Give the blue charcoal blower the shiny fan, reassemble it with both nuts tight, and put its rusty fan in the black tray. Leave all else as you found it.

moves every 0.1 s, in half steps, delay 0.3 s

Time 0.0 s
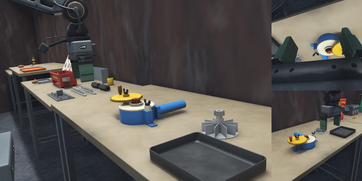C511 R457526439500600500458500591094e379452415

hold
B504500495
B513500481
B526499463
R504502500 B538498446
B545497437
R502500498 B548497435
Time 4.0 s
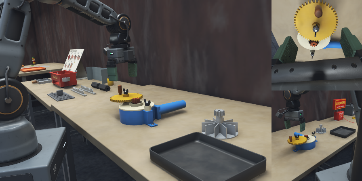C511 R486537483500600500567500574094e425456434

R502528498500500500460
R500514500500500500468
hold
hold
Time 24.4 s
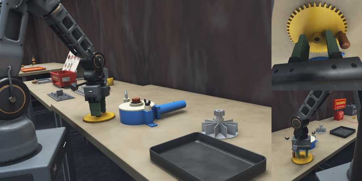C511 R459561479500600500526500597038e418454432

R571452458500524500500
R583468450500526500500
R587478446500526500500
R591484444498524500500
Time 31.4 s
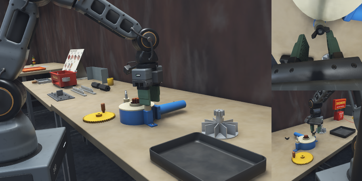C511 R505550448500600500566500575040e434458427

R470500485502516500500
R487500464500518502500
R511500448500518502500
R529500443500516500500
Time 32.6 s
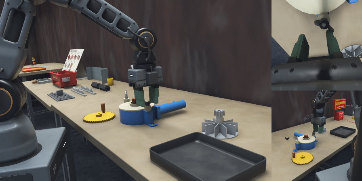C511 R505550444500600500589500546040e434457425

R506510506502522500500
hold
R500500498500502500500
R500500498
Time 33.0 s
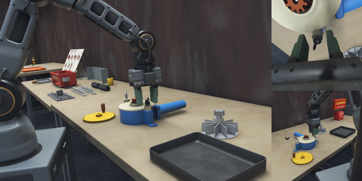C511 R505552450500600500595500530040e435458428

hold
R500500500500500500460
hold
hold
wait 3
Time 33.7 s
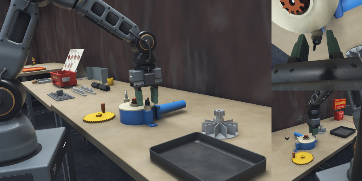C511 R505552450500600500596500529040e436458428

hold
hold
R500500500500494500500
R500498500500470500500
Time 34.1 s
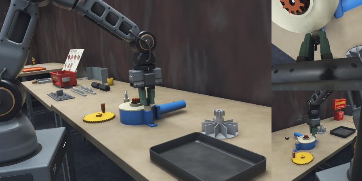C511 R505552450500600500596500529015e436458428

R500498500500444500500
R500496500500432500500
R500496500500428500500
R500494500500428500500
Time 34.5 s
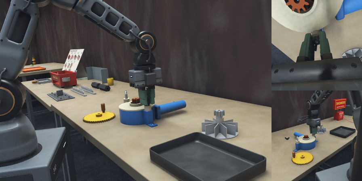C511 R505552450500600500588500548015e435458428

R500494500500434500500
R500494500500458500500
hold
hold
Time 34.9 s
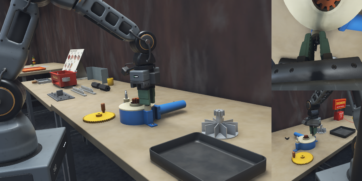C511 R505551450500600500553500585015e435458427

R500502500500500500500
hold
R500498500
R500484500500498500500
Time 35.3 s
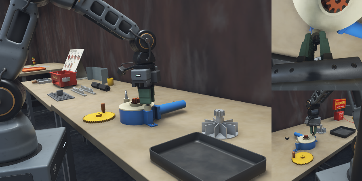C511 R505551450500600500546500589015e435458427

R502470496500492500500
R510472480500480500500
R521484461500470502500
R529496453500464502500
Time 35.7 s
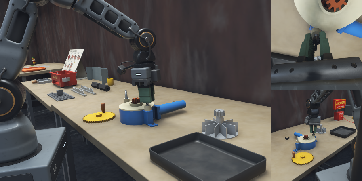C511 R505548450500600500544500590015e434458427

R529504451500462500500
R529510451500462498500
R529514453500460500500
R527520457498460500500
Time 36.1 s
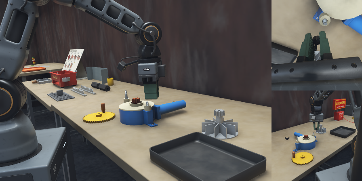C511 R510546441500600500520500598015e436458424

R525526459498462500500
R523534461500462500500
R521540465500460500500
R515546474500460500500
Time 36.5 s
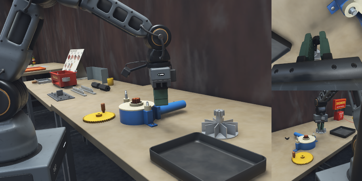C511 R516550431500600500492500600015e442461422

R510550484500462498500
R506554490500464500500
R502552496500468500500
R502542498500480500500
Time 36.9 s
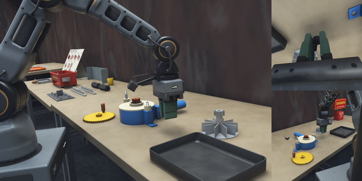C511 R519560425500600500464500593015e448464421

R500528500
R500514498
hold
hold
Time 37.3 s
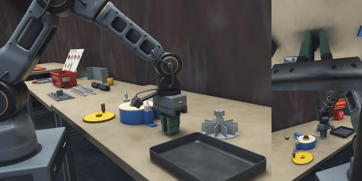C511 R520569425500600500449500586015e453468421

R500502500500500500521
hold
hold
hold
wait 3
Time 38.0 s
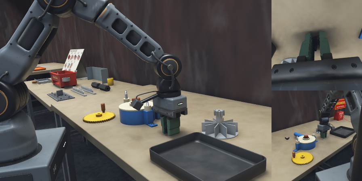C511 R520569425500600500449500586022e453468421

hold
R500482500500500500530
R500450500
R492424512
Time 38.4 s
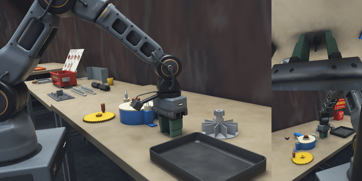C511 R520569425500600500449500586036e453468421

R479412531
R465420555
R454440573
R444466585
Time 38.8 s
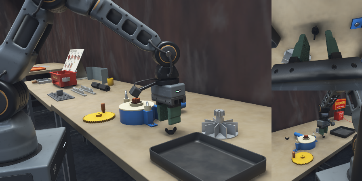C511 R518556428500600500449500586046e445463421

R440482591
R440494593
R442500593
R446502583
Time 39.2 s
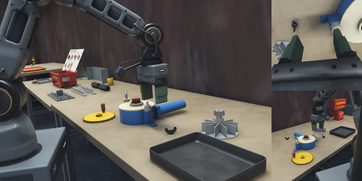C511 R507546445500600500449500586066e434458425

R458500567
R473502543
R488502520
hold
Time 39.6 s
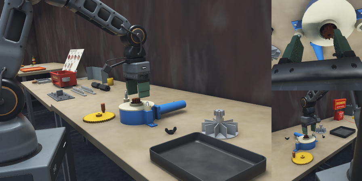C511 R496546462500600500449500586066e429456429

hold
hold
R504524502
R508544504
R508546506
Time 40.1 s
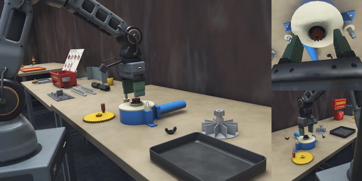C511 R495546465500600500449500586066e428456430

R504532504
R500516500
hold
hold
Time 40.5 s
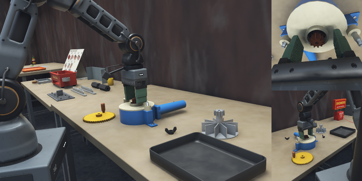C511 R496554466500600500449500586066e433458433

R500500500500500500460
R500500500500500500460
R500500500500500500460
R500500500500500500460
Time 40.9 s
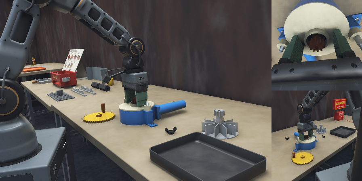C511 R496555466500600500449500586066e433458433

R500500500500500500460
R500500500500500500490
R500500500500500500490
R500500500500500500490
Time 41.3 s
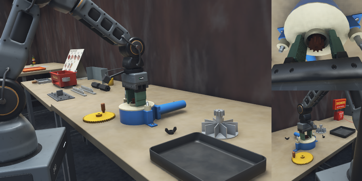C511 R496555466500600500449500586050e433458433

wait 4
R500484500
R500464500
R500446500
R500436498
R500436492
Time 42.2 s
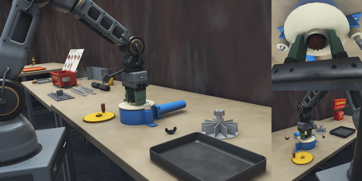C511 R496552466500600500449500586050e432458432

R498448480
R493470450
R488490420
R486508402
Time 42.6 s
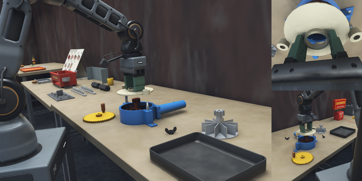C511 R496540464500600500449500586050e426455428

R484522396
R484538398
R486554408
R488576428
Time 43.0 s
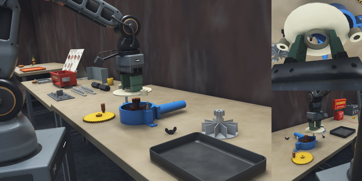C511 R493541445500600501449499586050e420453422

R491590446
R495590468
R498578486
R500554498
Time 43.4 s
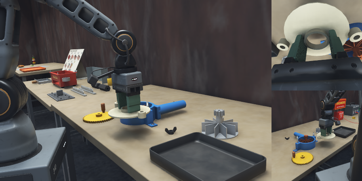C511 R490556429500600501449499586050e423454420

R500530500
R500512500
hold
hold
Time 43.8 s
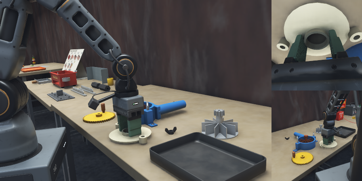C511 R490568427500600500449500586050e432456421

R498504498500500500516
hold
hold
R500502500
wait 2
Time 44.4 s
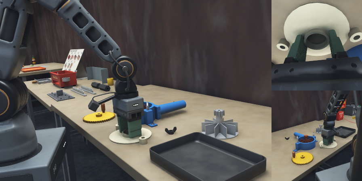C511 R489568427500600500449500586057e432456421

R500482500500500500480
R500452500
R502426518
R507418550
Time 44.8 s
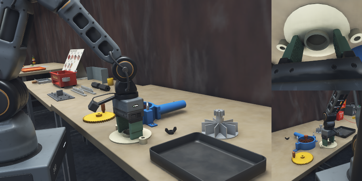C511 R489568427500600500449500586066e431456420

R510428578
R510444596
R512464604
R515478610
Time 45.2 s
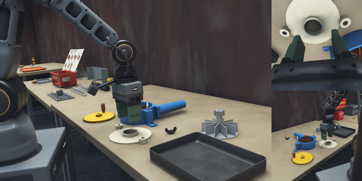C511 R491553434500600500449500586050e422453421

R512488600
R510496582
R507500552
R505502524
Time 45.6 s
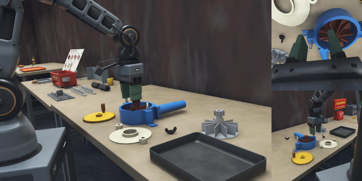C511 R493546456500600500449500586046e426455427

hold
hold
R504524502
R508544504
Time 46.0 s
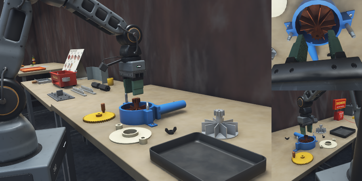C511 R495545465500600500449500586046e428456430

R508546504
R504532502
R500516500
hold
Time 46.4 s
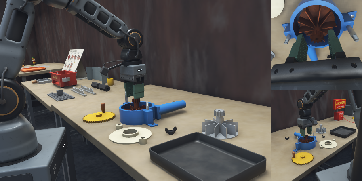C511 R496551466500600500449500586046e432458432

hold
R500500500500500500460
R500500500500500500460
R500500500500500500460
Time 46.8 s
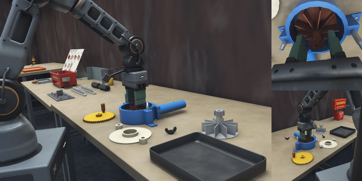C511 R496554466500600500449500586046e433458432

R500500500500500500460
hold
hold
hold
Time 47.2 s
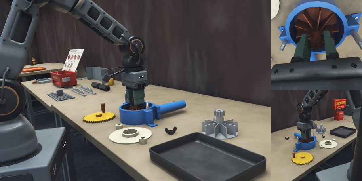C511 R496554466500600500449500586028e433458432

hold
R500484500
R500466500
R500446500
R500436500
R500432500
